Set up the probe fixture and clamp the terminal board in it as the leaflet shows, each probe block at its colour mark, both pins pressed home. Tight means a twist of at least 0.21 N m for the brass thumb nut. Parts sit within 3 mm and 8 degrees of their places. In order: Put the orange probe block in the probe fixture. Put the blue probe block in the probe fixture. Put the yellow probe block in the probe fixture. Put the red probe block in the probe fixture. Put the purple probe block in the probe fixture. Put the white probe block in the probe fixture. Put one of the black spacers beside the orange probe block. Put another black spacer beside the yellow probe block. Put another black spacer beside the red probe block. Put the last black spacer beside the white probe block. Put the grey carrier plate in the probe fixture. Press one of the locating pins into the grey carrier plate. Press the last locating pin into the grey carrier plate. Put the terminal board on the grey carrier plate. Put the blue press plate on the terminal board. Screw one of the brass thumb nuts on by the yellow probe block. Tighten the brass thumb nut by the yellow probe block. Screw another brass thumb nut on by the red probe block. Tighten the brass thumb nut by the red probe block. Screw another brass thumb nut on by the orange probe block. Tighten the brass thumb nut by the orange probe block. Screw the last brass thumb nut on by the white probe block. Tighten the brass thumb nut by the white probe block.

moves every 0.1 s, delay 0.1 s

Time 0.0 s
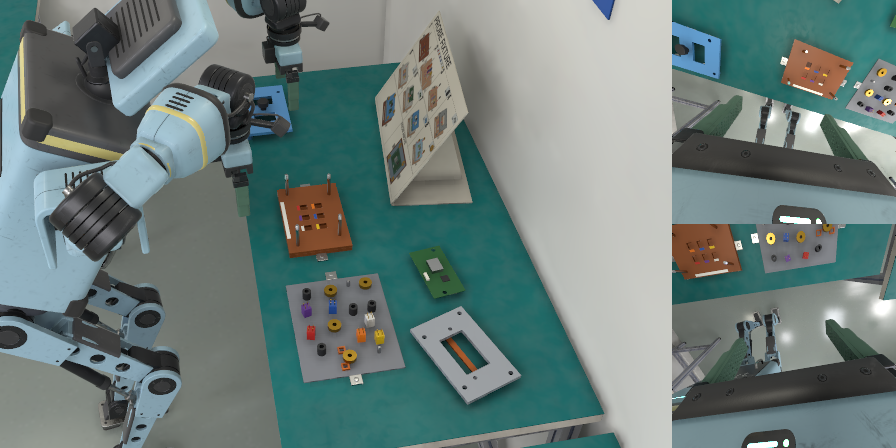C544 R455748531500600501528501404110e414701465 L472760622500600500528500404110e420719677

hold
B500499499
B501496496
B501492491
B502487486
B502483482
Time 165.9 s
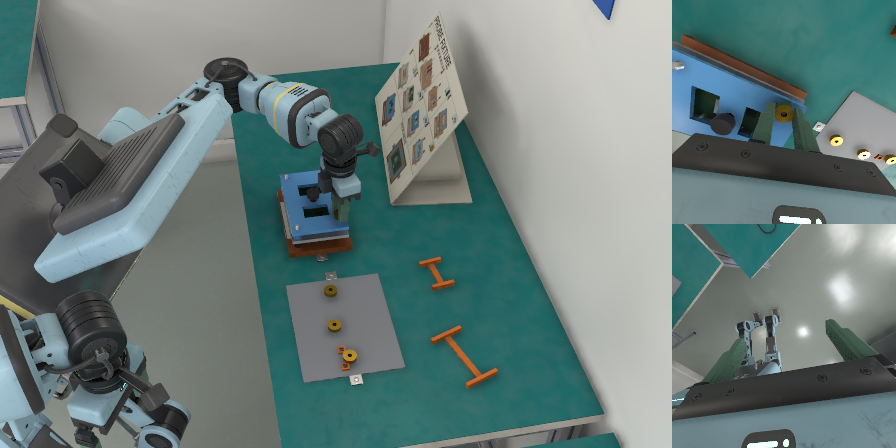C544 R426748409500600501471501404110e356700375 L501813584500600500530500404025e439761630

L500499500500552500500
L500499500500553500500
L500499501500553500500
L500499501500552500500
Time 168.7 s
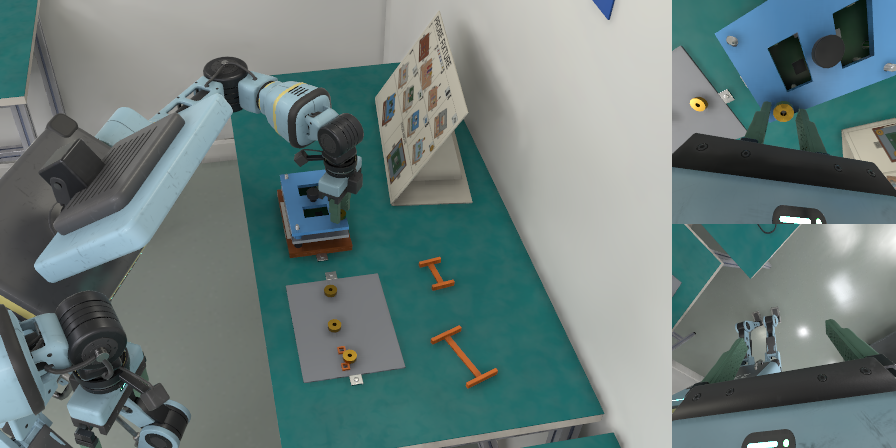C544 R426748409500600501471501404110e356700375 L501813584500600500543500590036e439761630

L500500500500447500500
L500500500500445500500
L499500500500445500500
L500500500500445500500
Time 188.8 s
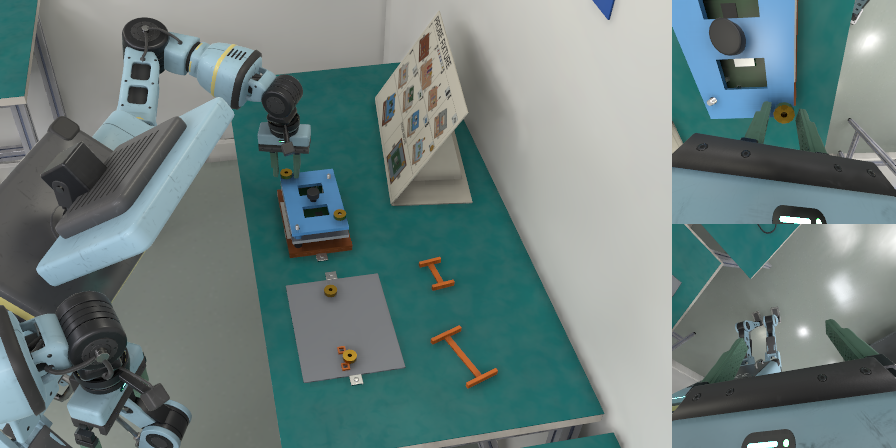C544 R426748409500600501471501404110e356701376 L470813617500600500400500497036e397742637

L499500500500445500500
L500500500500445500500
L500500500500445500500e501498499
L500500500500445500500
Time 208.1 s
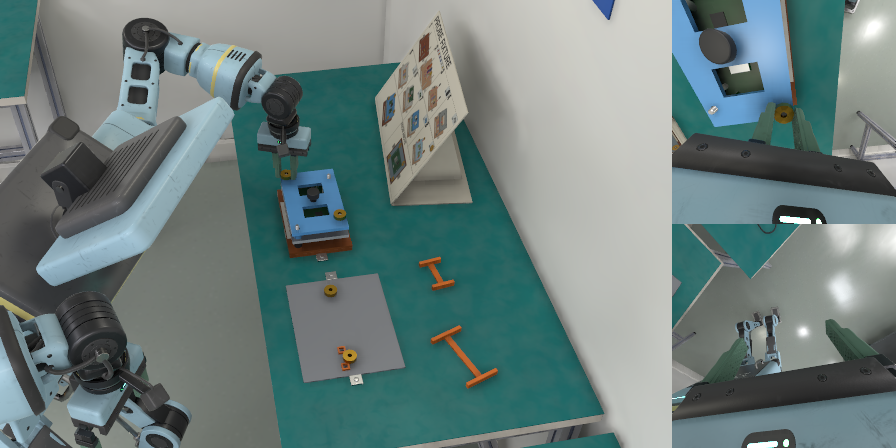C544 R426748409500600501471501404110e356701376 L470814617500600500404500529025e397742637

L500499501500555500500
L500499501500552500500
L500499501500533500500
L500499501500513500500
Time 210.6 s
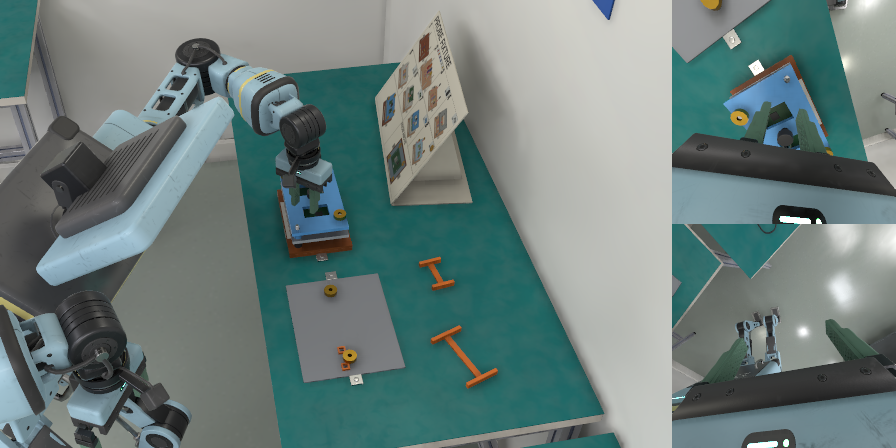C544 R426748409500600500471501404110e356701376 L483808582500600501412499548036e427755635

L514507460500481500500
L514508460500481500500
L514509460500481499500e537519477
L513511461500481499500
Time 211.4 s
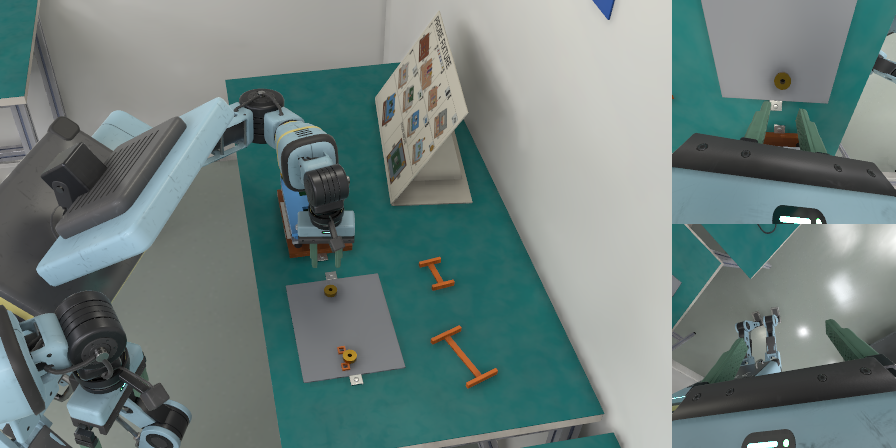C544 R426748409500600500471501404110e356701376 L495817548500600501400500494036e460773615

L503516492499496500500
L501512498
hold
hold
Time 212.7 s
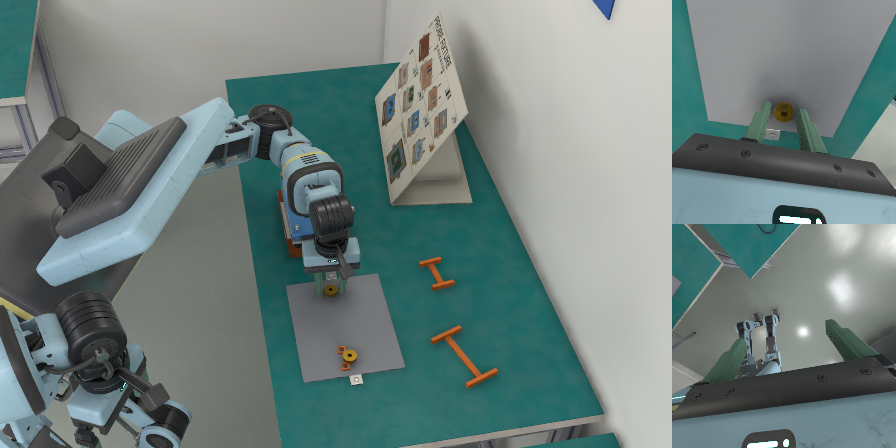C544 R426748409500600501471501404110e356701376 L496830543499600500401500487036e462779612

hold
L500500500500500499464
hold
hold
hold
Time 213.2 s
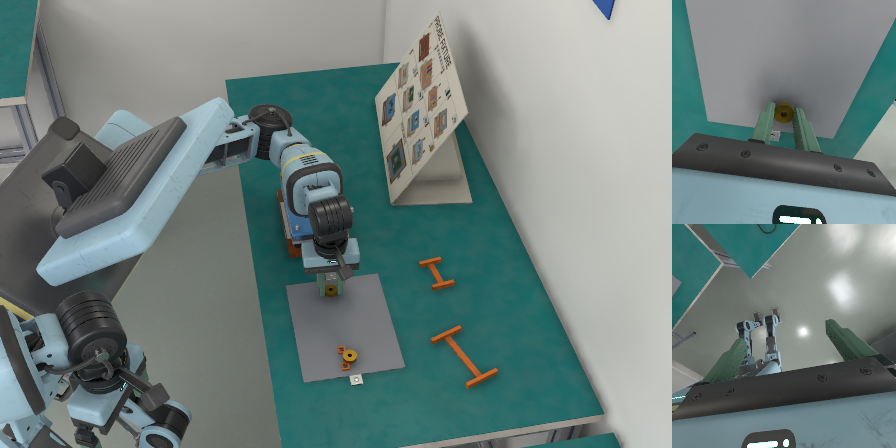C544 R426748409500600501471501404110e356701376 L496830543500600500401500487026e462779612

L500499500
L500495501
L500488502500499500500
L500478506500497500500
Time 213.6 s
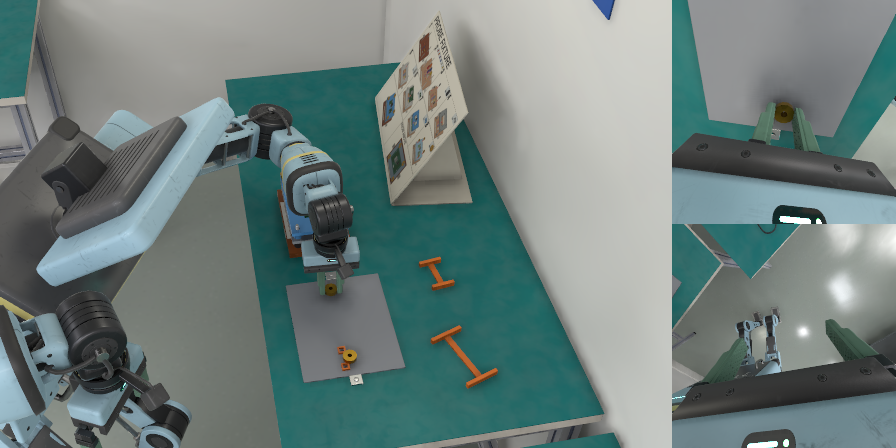C544 R426748409500600501471501404110e356701376 L496828543500600500401500486025e462779612

L500470512500495501500
L500469522500491501500
L499471529500487500500
L499476536501484500500
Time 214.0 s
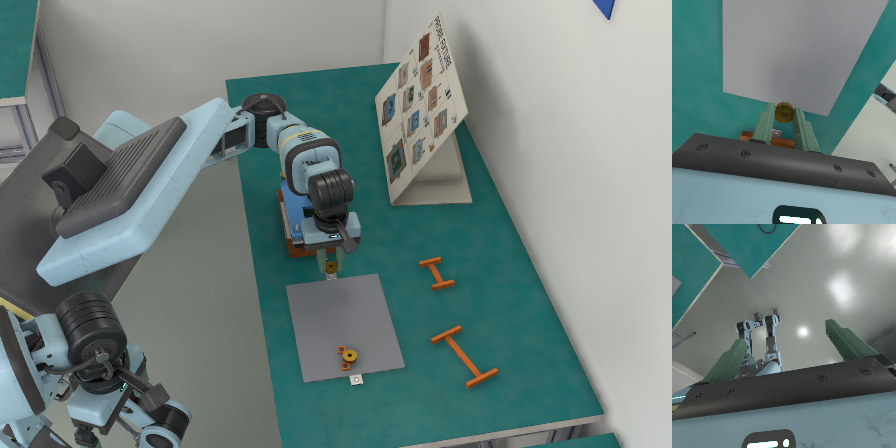C544 R426748409500600501471501404110e356701376 L496816550500600500403500476025e459774616

L499481539501483500500
L500486540500482500500
L500490541500482500500
L499492541500482500500
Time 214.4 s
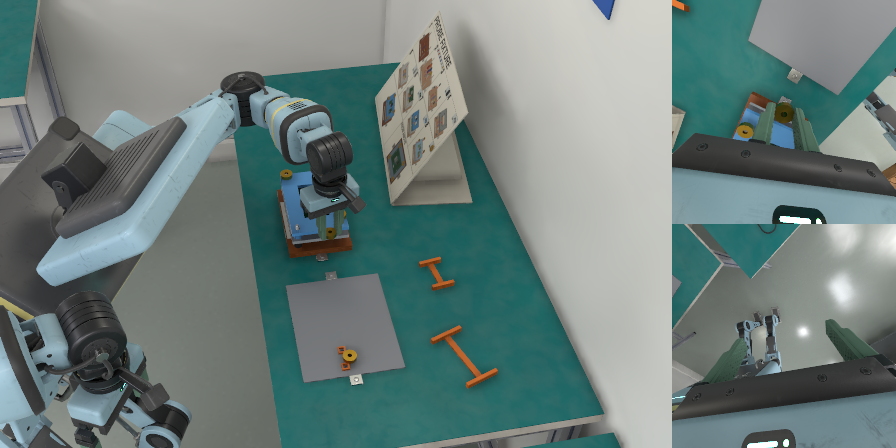C544 R426748409500600501471501404110e356701376 L496808567500600500413500452025e449766625

L499492541500482500500
L500493540500482500500
L500493540500482500500
L500494541500482500500
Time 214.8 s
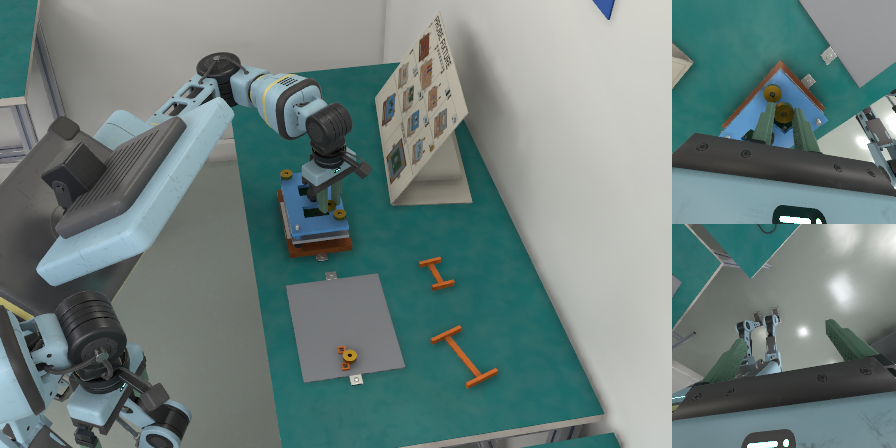C544 R426748409500600501471501404110e356701376 L495805585500600500429500430025e436759632

L500494541500482500500
L499496540501482501500
L499497540501482500500e482493505
L500501539500483500500
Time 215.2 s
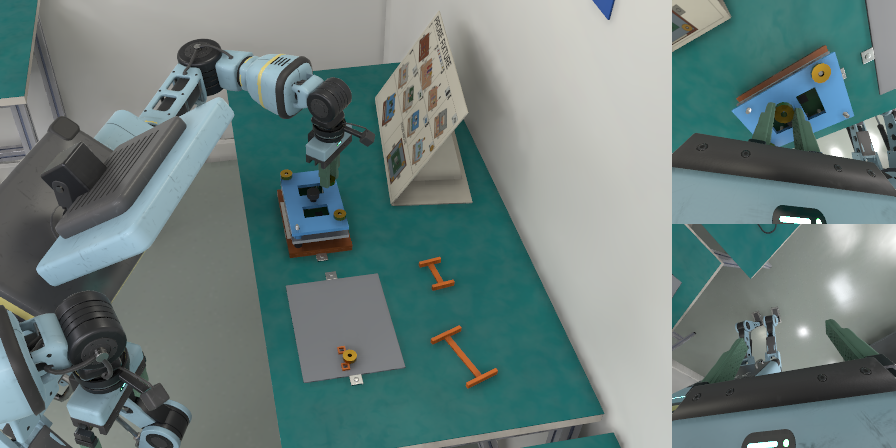C544 R426748409500600501471501404110e356701376 L495803602499600500450500413025e426753635

L500504536500485500500
L499511528500488500500
L500514518500492499500
L500513509501496500500
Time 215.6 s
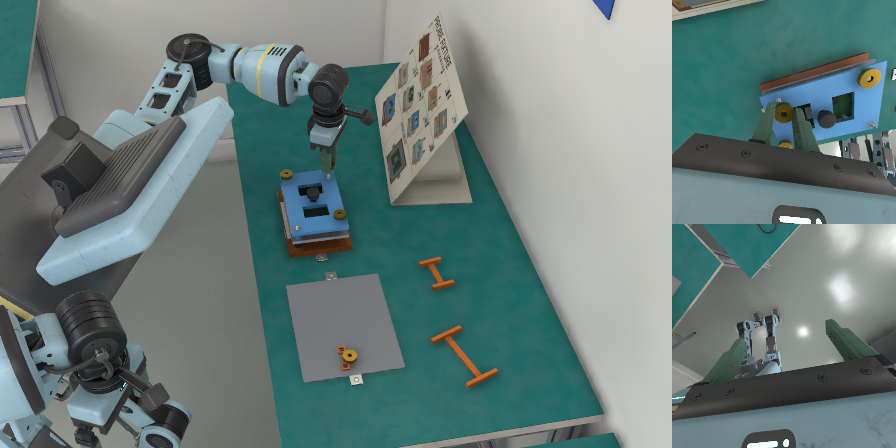C544 R426748409500600501471501404110e356701376 L494806616500600500469500405025e420751637

L500510503501496500500
L500505500500482500500
L500501500500466500500
L500500500500459500500
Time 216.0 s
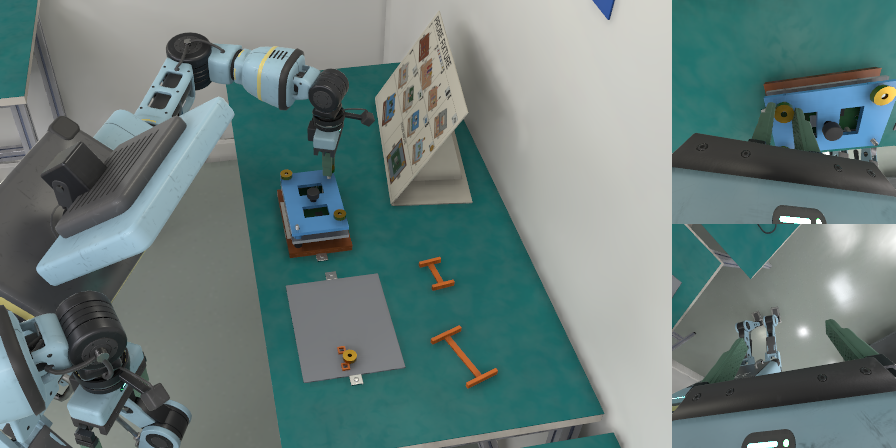C544 R426748409500600501471501404110e356701376 L494810618500600500489500401025e420751637

L500500499500460500500
L500499499500475500500
hold
L500500500499499500500
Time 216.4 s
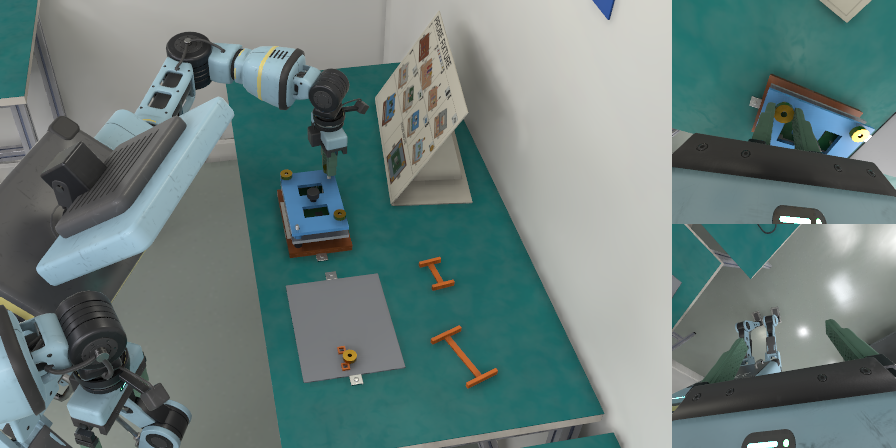C544 R426748409500600501471501404110e356701376 L494810618499600500534501406025e420750637

hold
hold
hold
L500502500
L500503500
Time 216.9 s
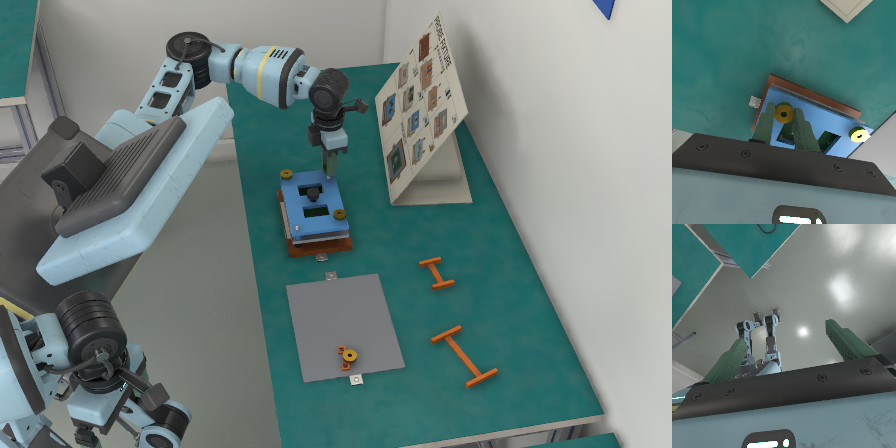C544 R426748409500600501471501404110e356701376 L494810618500600500535500406025e420750637

L500504500
L500505500
L500507500
L500507500500503499500
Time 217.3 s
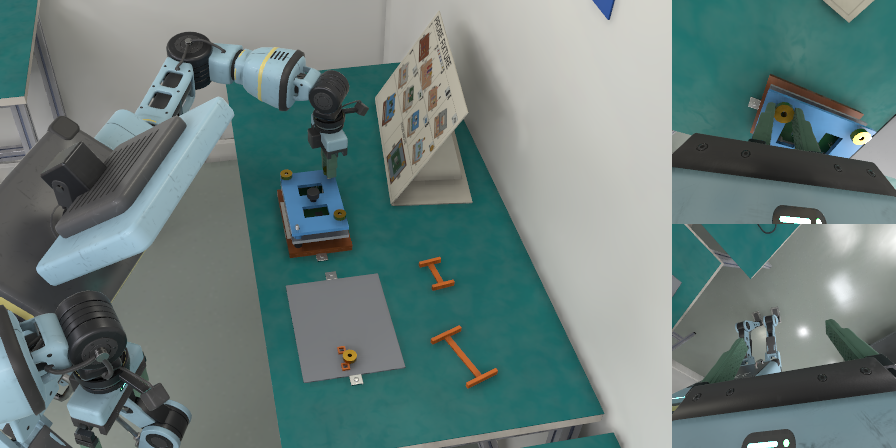C544 R426748409500600501471501404110e356701376 L494811618499600500535500406025e420750637

L500504500500521499500e500502500
L500502500500541500500e501503500
L500502500500552500500
L500501500500554500500
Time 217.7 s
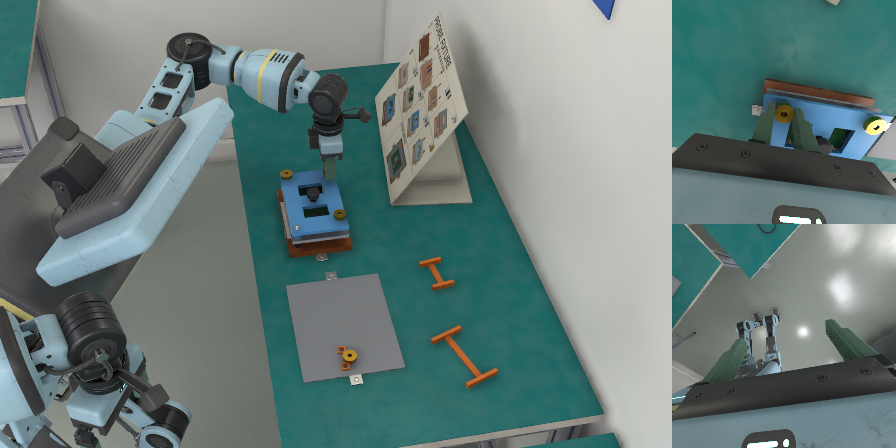C544 R426748409500600501471501404110e356701376 L494813618500600500505500400025e420751637

L500501500501553500500
L500501500500553500500
L500501500500554500500e501502500
L500501500500553500500
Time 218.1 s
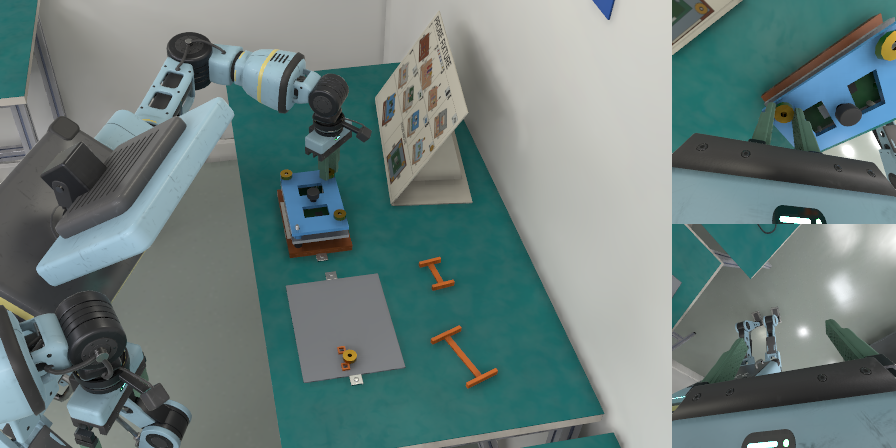C544 R426748409500600501471501404110e356701376 L494813617500600500432500427025e420750637

L500501500500553500500
L500501500500553500500
L500501500500553500500e498503501
L500501500500553500500
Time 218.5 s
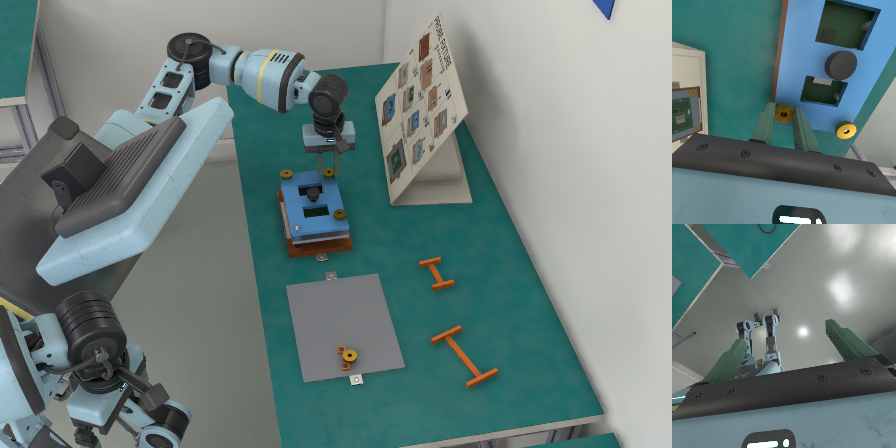C544 R426748409500600501471501404110e356701376 L494813617500600500400500497025e420751637

L500501500500553500500
L500501500500553500500
L500501500500553500500
L500501500500553500500
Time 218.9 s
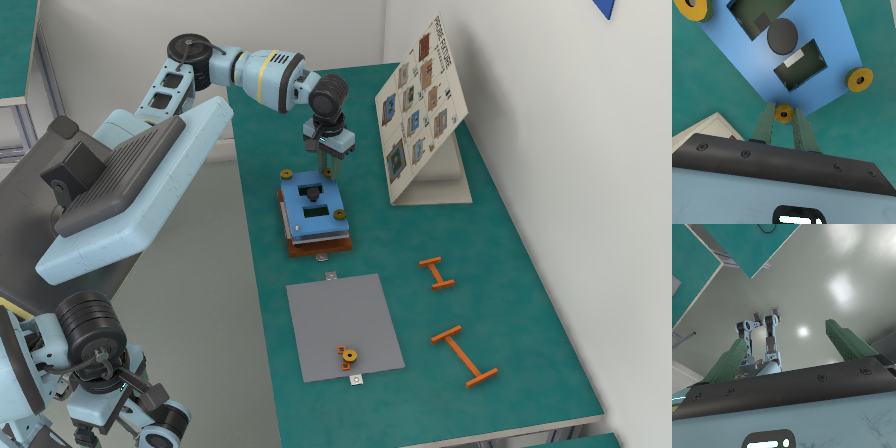C544 R426748409500600501471501404110e356701376 L494813617500600500428500569025e420751637

L500501500500553500500
L500501500500549500500e500502500
L500501500500531500500
hold
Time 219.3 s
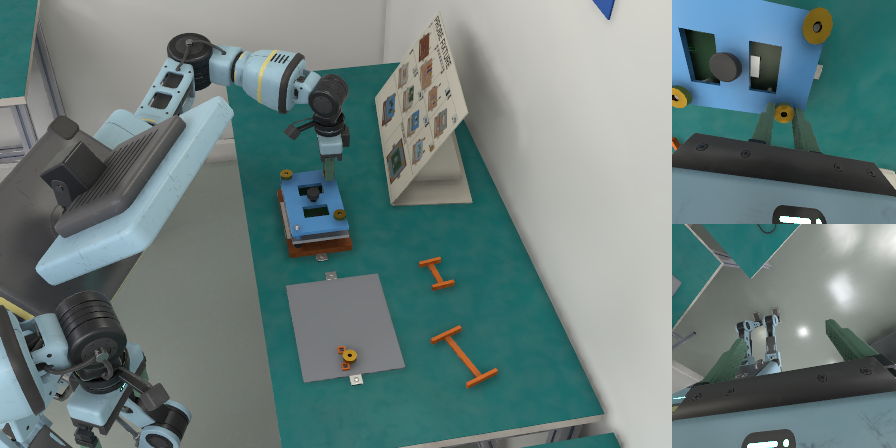C544 R426748409500600501471501404110e356701376 L494813618500600500496500600025e420751637

hold
hold
L500501500500500500511
hold
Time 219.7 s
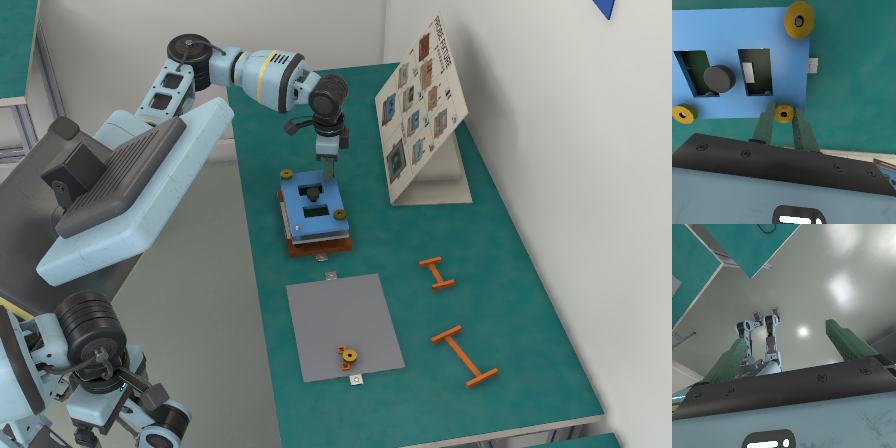C544 R426748409500600501471501404110e356701376 L494813618500600500506500600025e420752637

hold
hold
L500500500500487500500
L500500500500466500500
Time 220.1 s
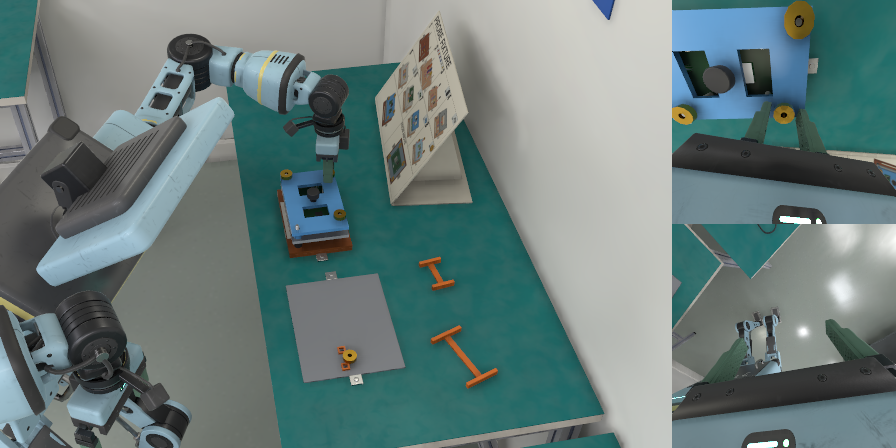C544 R426748409500600501471501404110e356701376 L494813617500600500504500600036e420752637

L500500500500450500500
L500500500500445500500e498502501
L500500500500445500500
L501499500500445500500
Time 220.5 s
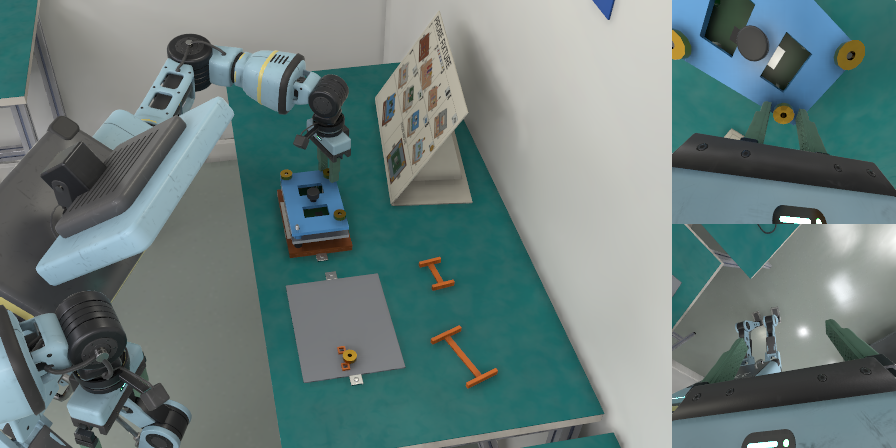C544 R426748409500600501471501404110e356701376 L494813617500600500437500578036e420752637

L500500500500445500500
L500500500500445500500
L500500500500445500500
L500500500500445500500
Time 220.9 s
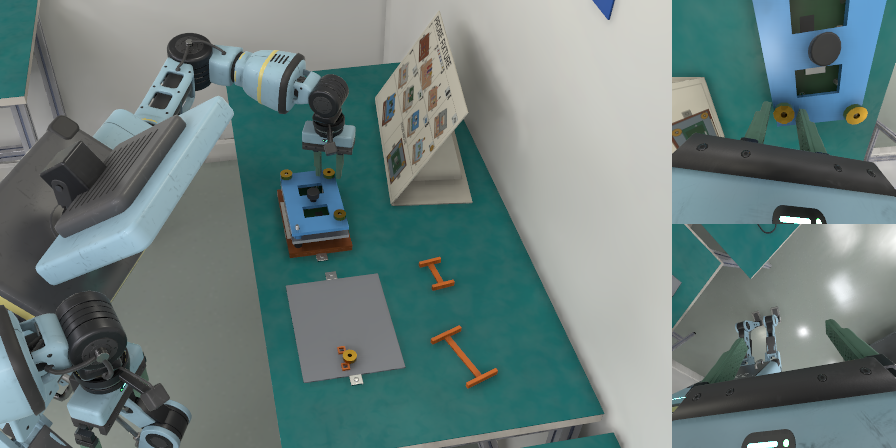C544 R426748409500600501471501404110e356701376 L494813617500600500400500506036e420751637

L500500500500445500500e500502500
L500500500500445500500
L500500500500445500500
L500500500500445500500
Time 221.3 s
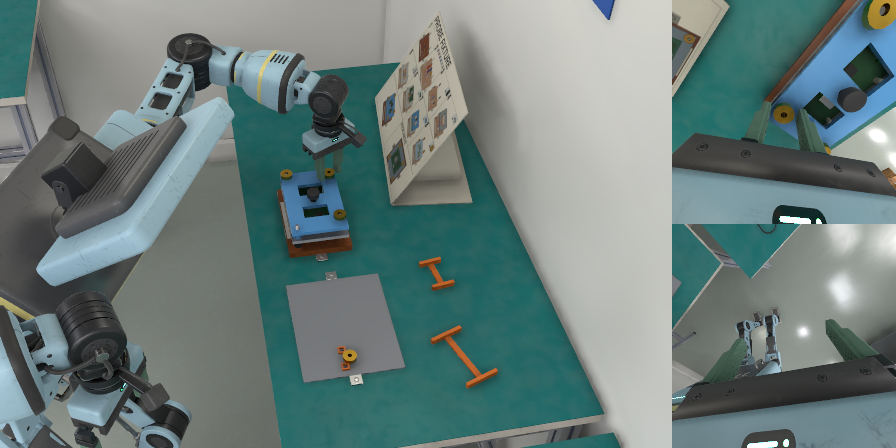C544 R426748409500600501471501404110e356701376 L495813617500600500427500431036e420751637

L500500500500445500500
L500500500500445500500e501502500
L500500500500445500500
L500500500500445500500
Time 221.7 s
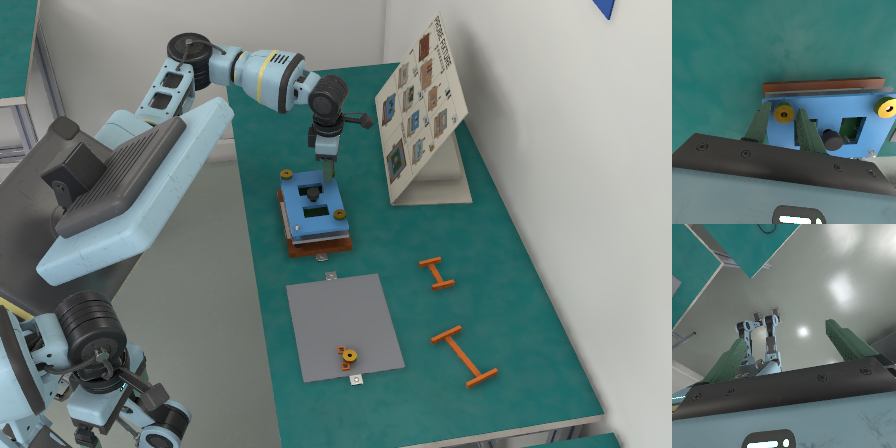C544 R426748409500600501471501404110e356701376 L495813617500600500501500400036e420751637

L499500500499445500500
L500500500499445500500
L500500500500445500500
L500500500500445500500e501503500
